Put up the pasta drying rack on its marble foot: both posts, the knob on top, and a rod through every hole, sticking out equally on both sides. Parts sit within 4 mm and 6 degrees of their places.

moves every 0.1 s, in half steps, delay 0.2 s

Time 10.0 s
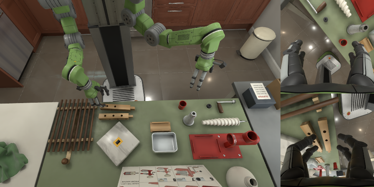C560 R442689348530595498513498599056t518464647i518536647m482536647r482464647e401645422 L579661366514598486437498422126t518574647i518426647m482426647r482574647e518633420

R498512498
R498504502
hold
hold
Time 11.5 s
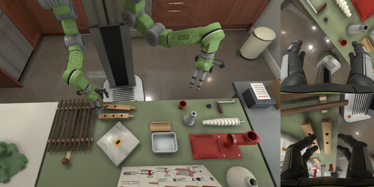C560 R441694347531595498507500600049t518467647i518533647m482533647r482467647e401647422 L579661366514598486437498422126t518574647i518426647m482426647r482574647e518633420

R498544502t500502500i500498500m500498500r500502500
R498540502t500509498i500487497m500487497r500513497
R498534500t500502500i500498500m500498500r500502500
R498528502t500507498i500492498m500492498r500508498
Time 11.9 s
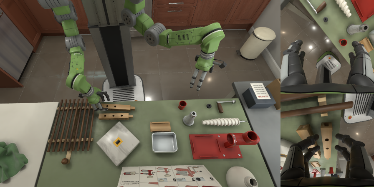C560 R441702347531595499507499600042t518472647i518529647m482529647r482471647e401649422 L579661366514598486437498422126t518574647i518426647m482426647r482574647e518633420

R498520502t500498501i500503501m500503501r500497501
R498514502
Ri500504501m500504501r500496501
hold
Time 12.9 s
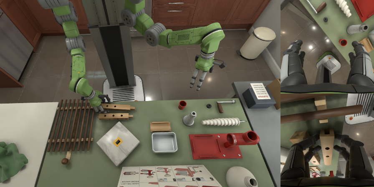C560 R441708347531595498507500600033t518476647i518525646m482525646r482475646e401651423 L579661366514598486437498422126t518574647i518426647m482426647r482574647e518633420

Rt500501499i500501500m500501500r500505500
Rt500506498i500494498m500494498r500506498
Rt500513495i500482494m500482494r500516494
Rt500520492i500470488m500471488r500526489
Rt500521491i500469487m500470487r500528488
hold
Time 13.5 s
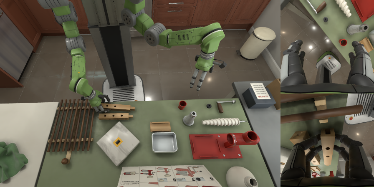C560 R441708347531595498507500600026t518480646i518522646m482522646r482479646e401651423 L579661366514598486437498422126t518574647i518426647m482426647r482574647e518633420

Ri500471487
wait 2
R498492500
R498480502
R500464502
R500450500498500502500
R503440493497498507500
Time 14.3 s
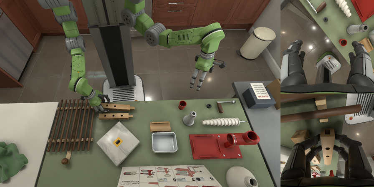C560 R441704347531595498507500600026t518480646i518522646m482522646r482480646e401650423 L579661366514598486437498422126t518574647i518426647m482426647r482574647e518633420

R508436485496494511500
R515438476493490519500
R518442469490488526500
R519444467488486530500
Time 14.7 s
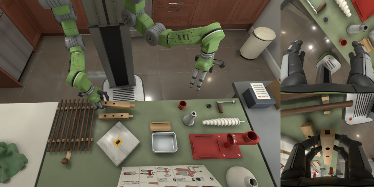C560 R442693345524597496504503600026t518480646i518522646m482522646r482480646e403645418 L579661366514598486437498422126t518574647i518426647m482426647r482574647e518633420

R521446464488486530500
R521448464488486530500
R519450465488486530500
R519452465486486530500
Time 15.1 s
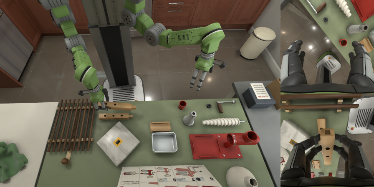C560 R446681337503599489492511599026t518480646i518522646m482522646r482480646e410638408 L579661366514598486437498422126t518574647i518426647m482426647r482574647e518633420

R521454464486486530500
R521456466486486530500
R519458465486486530500
R519460465488486530500
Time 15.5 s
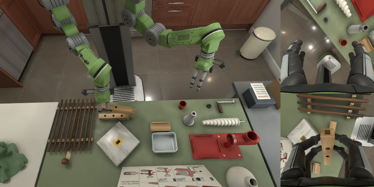C560 R450671328481596480478516596026t518480646i518522646m482522646r482480646e420630401 L579661366514598486437498422126t518574647i518426647m482426647r482574647e518633420

R519462465488486530500 L496498503
R519466467486484530500
R517466467486484530500
R517468467486486528500
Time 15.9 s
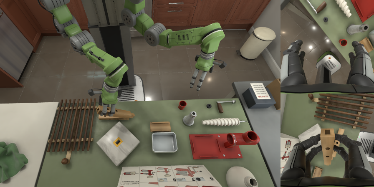C560 R454663320462587469464517592026t518480646i518522646m482522646r482480646e429623396 L579661366514598486437498422126t518574647i518426647m482426647r482574647e518633421

R519470465486486528500
R519474465486486530500
R519474467486484530500
R517476467486484530500
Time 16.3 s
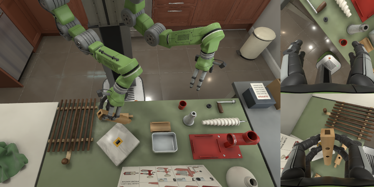C560 R458656311447573456451516586026t518480646i518522646m482522646r482480646e437620392 L579661366514598486437498422126t518574647i518426647m482426647r482574647e518633421

R515478465486484530500
R515482465486486530500
R517484467486486528500e528506488 Le502498498
R517486467488484528500e525510488 Le502496498
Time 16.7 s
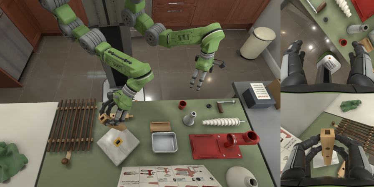C560 R462650302436551443437509577026t518480646i518522646m482522646r482480646e444618389 L579661366514598486437498422126t518574647i518426647m482426647r482574647e518633421

R516492469490486526500
R511500476491488520500
R504510485494492513500
R499514494497496507500
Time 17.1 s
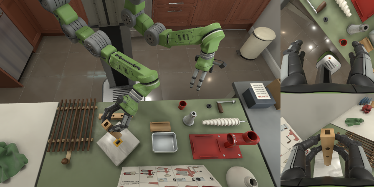C560 R466648295434536434430502571026t518480646i518522646m482522646r482480646e449619386 L579661366514598486437498422126t518574647i518426647m482426647r482574647e518633421

R498512500498498502500
hold
hold
R496498503
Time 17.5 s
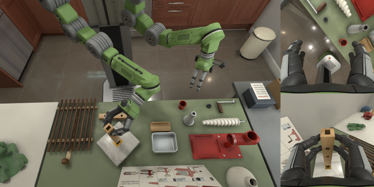C560 R467651294434531431428499569026t518480646i518522646m482522646r482480646e449620386 L579661366514598486437498422126t518574647i518426647m482426647r482574647e518633421

hold
R496500503
R496504503
R496512503
R494520503
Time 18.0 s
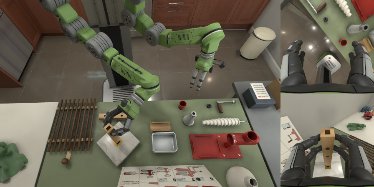C560 R466652294434531431428500569026t518480646i518522646m482522646r482480646e449621386 L579661366514598486437498422126t518574647i518426647m482426647r482574647e518633421

R494526503
R496524503
R496518503
R496512503
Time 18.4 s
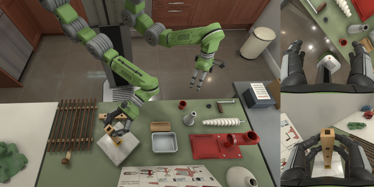C560 R466657294434531431428499569026t518480646i518522646m482522646r482480646e449623386 L579661366514598486437498422126t518574647i518426647m482426647r482574647e518633421

R496510503
R498510502
R498512502
R498516500
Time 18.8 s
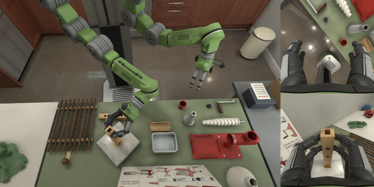C560 R466660294434531431428500569026t518480646i518522646m482522646r482480646e449624386 L579661366514598486437498422126t518574647i518426647m482426647r482574647e518633421

R498518500
R498520500
R498520502502500500500
R498516502
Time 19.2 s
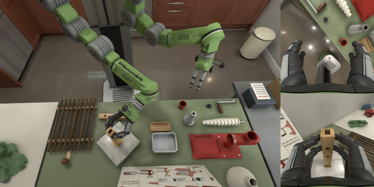C560 R466664293434531432428500569026t518480646i518522646m482522646r482480646e450624385 L579661366514598486437498422126t518574647i518426647m482426647r482574647e518633421

R500508500500500500500t500520492r500528487
R498506502
hold
hold
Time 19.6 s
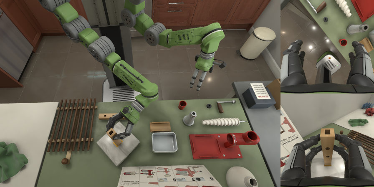C560 R466666293434531432428499569026t518480646i518522646m482522646r482480646e451624384 L579661366514598486437498422126t518574647i518426647m482426647r482574647e518633421

R496504501t500515494i500477491m500478491r500521491
R496502503t500505499i500492498m500492498r500507498
R496500503t500499500i500501500m500501500r500499500
Rt500499500i500501500m500501500r500499500
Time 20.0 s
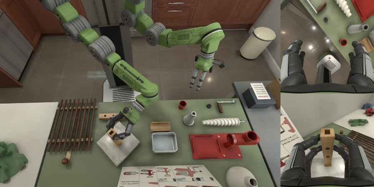C560 R466666293434531432428499569026t518480646i518522646m482522646r482479646e451624384 L579661366514598486437498422126t518574647i518426647m482426647r482574647e518633421

Rt500498500i500501500m500501500r500499500
R496498503t500498500i500502500m500502500r500498500
Rt500494500i500505500m500505500r500495500
Rt500491500i500509500m500509500r500490500
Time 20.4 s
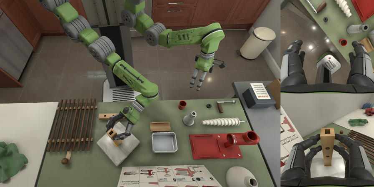C560 R466667293434531432428499569031t518477647i518525646m482524646r482477646e451624384 L579661366514598486437498422126t518574647i518426647m482426647r482574647e518633421

Ri500507500m500507500r500492500
Ri500503500m500504500
hold
hold
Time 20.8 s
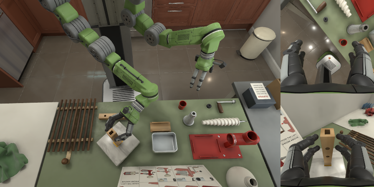C560 R466666293434531432428499569047t518468647i518532647m482532646r482468646e451624384 L579661366514598486437498422126t518574647i518426647m482426647r482574647e518633421

R496498503
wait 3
R501494508t500496500i500504500m500504500r500496500
R508492515e505502507
R520488527e510508513
R530484538e517500516
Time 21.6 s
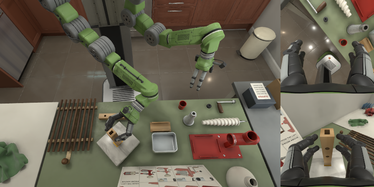C560 R467666294434531432428499569050t518467647i518533647m482533646r482467646e451624385 L579661366514598486437498422126t518574647i518426647m482426647r482574647e518633421

R533482544500502498500e520490515
R531482544501504496500e518486513
R518492540506506489500
R503498536509510480500
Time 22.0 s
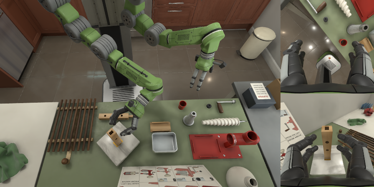C560 R474663302434532432428500570055t518464647i518535646m482536646r482464646e455624389 L579661366514598486437498422126t518574647i518426647m482426647r482574647e518633421

R488506530510514474500
R482508527512516470500
R478510526514516470500
R478510526514516470500
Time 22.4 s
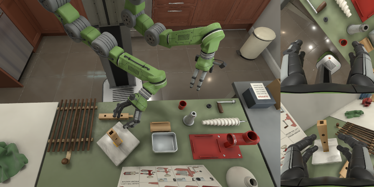C560 R474664309435546440434506575055t518464647i518535646m482536646r482464646e451624391 L579661366514598486437498422126t518574647i518426647m482426647r482574647e518633421

R475510524514516470500
R475510522514516470500
R475512520514516470500
R472512518514518470500
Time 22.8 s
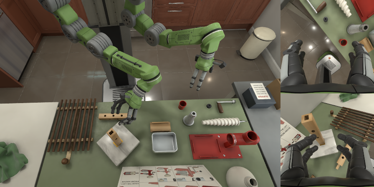C560 R470667314442566452445512583055t518464647i518535646m482536646r482464646e444626392 L579661366514598486437498422126t518574647i518426647m482426647r482574647e518633421

R470514519514516470500
R470514519514516470500
R470514519514516470500e462506500
R470516519514516470500
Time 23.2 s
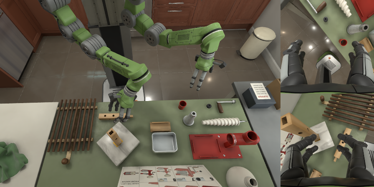C560 R464671319457584468461515591055t518464647i518535646m482536646r482464646e436629393 L579661366514598486437498422126t518574647i518426647m482426647r482574647e518633421

R468518517514516470500
R468520517514516470500
R470520517514516470500
R470522517516516469500
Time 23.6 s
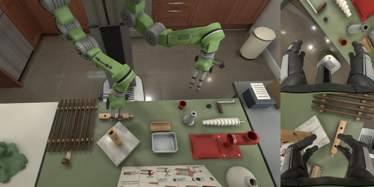C560 R459675323472594479473514595055t518464647i518535646m482536646r482464646e427633394 L579661366514598486437498422126t518574647i518426647m482426647r482574647e518633421

R470524519516514469500
R468526519514514470500
R468528519512516472500
R472530518512516472500
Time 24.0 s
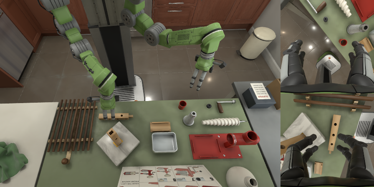C560 R453681327496600492488507599055t518464647i518535646m482536646r482464646e418638397 L579661366514598486437498422126t518574647i518426647m482426647r482574647e518633421

R478536515511512476500
R482538513509508480500
R489532508
R494522503501502496500
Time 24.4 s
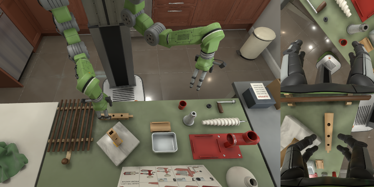C560 R449687330512599499498501600055t518464647i518535646m482536646r482464646e411645400 L579661366514598486437498422126t518574647i518426647m482426647r482574647e518633421

R498512502
hold
hold
hold
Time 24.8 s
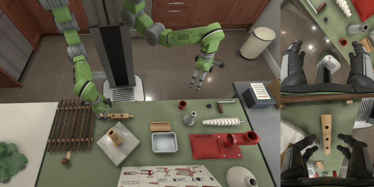C560 R449692331516599500499500600055t518464647i518535646m482536646r482464646e411647401 L579661366514598486437498422126t518574647i518426647m482426647r482574647e518633421

R498506500t500501500i500499500m500499500r500501500
R498516500t500507499i500491499m500491499r500509499
R498530500t500502500i500498500m500498500r500502500
R498542502t500505499i500493499m500493499r500507499
R498542502t500499501i500501501m500501501r500499501
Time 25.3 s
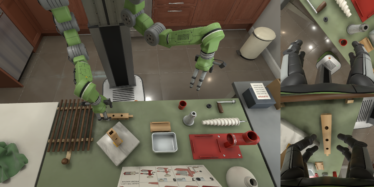C560 R449696331515599500499500600046t518469646i518531646m482531646r482469646e410648401 L579661366514598486437498422126t518574647i518426647m482426647r482574647e518633421

R498540502
R498534500
R498530502i500501500m500501500r500499500
R498520502
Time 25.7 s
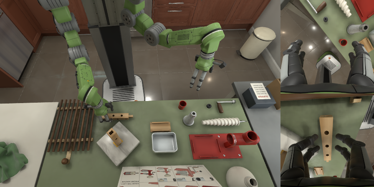C560 R449704331515599501499499600047t518468647i518531647m482531647r482469647e410651402 L579661366514598486437498422126t518574647i518426647m482426647r482574647e518633421

R498512500
R498506500t500500499
hold
hold
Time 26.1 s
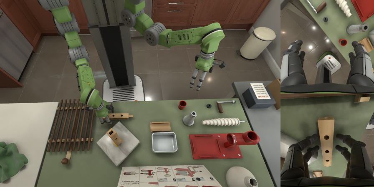C560 R449708331515599500499500600048t518468647i518532647m482532647r482468647e410652402 L579661366514598486437498422126t518574647i518426647m482426647r482574647e518633421

hold
Rt500502500i500497500m500497500r500503500
Rt500504500i500495500m500495500r500505500
Rt500504500i500495500m500495500
Rt500504500i500495500m500495500r500505500
Rt500504500i500495500m500495500r500505500
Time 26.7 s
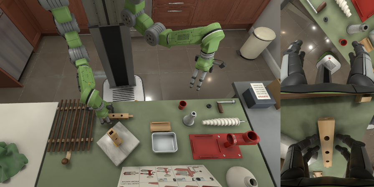C560 R449708331515599500499500600042t518470646i518529647m482529647r482471647e410652402 L579661366514598486437498422126t518574647i518426647m482426647r482574647e518633421

Rt500504500i500495500m500495500r500505500
Rt500504500i500495500m500495500r500505500
Rt500504500i500495500m500495500r500505500
Rt500504500i500499500m500495500r500500499
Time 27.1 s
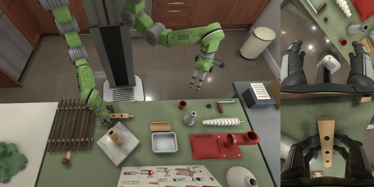C560 R449708331515599500499500600030t518476646i518523647m482523647r482477647e410652402 L579661366514598486437498422126t518574647i518426647m482426647r482574647e518633421

Rt500503499i500494498m500495498r500506498
Rt500510497i500483494m500484494r500517494
Rt500518493i500473488m500474488r500528489
Rt500520492i500470487m500471487r500531487
Ri500471487
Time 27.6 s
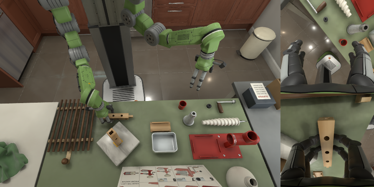C560 R449708331515599500499500600027t518478646i518520646m482520646r482478646e410652402 L579661366514598486437498422126t518574647i518426647m482426647r482574647e518633421

hold
hold
R498488502
R498476502
R500460500
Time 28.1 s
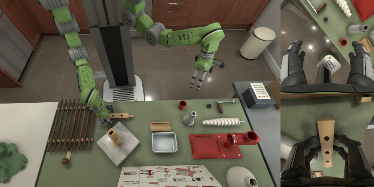C560 R449707331515599500499500600026t518478646i518520646m482520646r482478646e410652402 L579661366514598486437498422126t518574647i518426647m482426647r482574647e518633421

R500444500498500502500
R501430492497498507500
R504420483494494515500
R508414474491490524500
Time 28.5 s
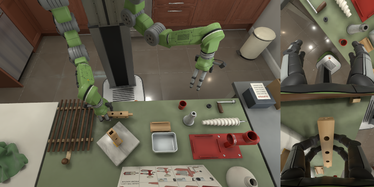C560 R449696330513599499499502600026t518478646i518520646m482520646r482478646e411648401 L579661366514598486437498422126t518574647i518426647m482426647r482574647e518633421

R513412468488488530500
R517412467487488532500
R520414473487488534500
R521418479489486534500
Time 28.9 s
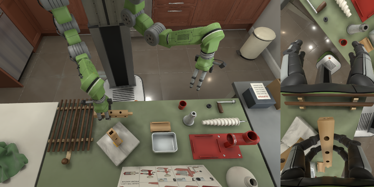C560 R451678323493599491490509599026t518478646i518520646m482520646r482479646e419637394 L579661366514598486437498422126t518574647i518426647m482426647r482574647e518633421

R523420480487486534500
R524424482487486534500
R524430486487486532500
R525434488487484532500
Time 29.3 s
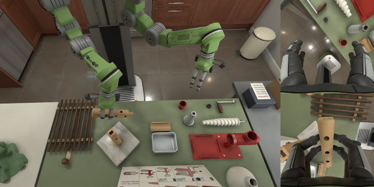C560 R455661318469593480477513596026t518478646i518520646m482520646r482479646e429623389 L579661366514598486437498422126t518574647i518426647m482426647r482574647e518633421

R525436490489484532500
R525438490489486532500
R525440490487484532500
R523442491487484532500
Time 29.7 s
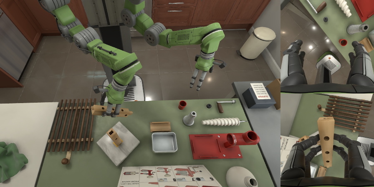C560 R461645314449579466461513591026t518478646i518520646m482520646r482479646e439613388 L579661366514598486437498422126t518574647i518426647m482426647r482574647e518633421

R521446491487484532500e535482503
R519446489486484530500e533498503
R516448485484482531500e529504504 Le504500497
R513446482484482531500e525500502 Le502496498
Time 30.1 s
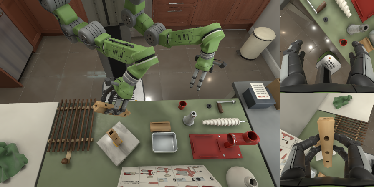C560 R466634312438563454449511585026t518478646i518520646m482520646r482479646e446608389 L579661366514598486437498422126t518574647i518426647m482426647r482574647e518633421

R511448478484484531500e520506501 Le500494500
R506448471484484531500
R501448465482484531500
R494448458482486531500
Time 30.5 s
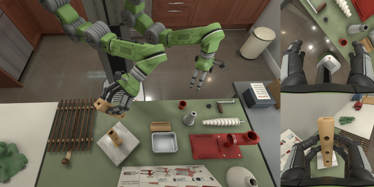C560 R468621304431539439435505576026t518478646i518520646m482520646r482479646e450609389 L579661366514598486437498422126t518574647i518426647m482426647r482574647e517633421

R489452455482486529500
R488468461485490522500
R490488471490492516500
R492502485493496507500
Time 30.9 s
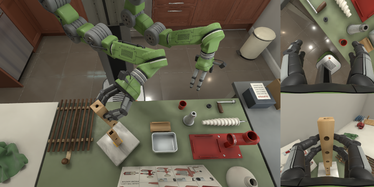C560 R467612295431518430429500570026t518478646i518520646m482520646r482479646e450611387 L579661366514598486437498422126t518574647i518426647m482426647r482574647e517633421

R495508497496498503500
R496506503
hold
hold
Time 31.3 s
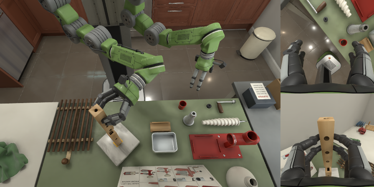C560 R466613294432515429428500569026t518478646i518520646m482520646r482479646e450613387 L579661366514598486437498422126t518574647i518426647m482426647r482574647e518633421

hold
R496506503
R496516503
R496524503
R496528503
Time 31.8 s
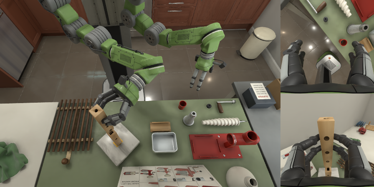C560 R466616294432515429428500569026t518478646i518520646m482520646r482479646e449614387 L579661366514598486437498422126t518574647i518426647m482426647r482574647e518633421

R496526503
R496520503
R498514502
R498512502
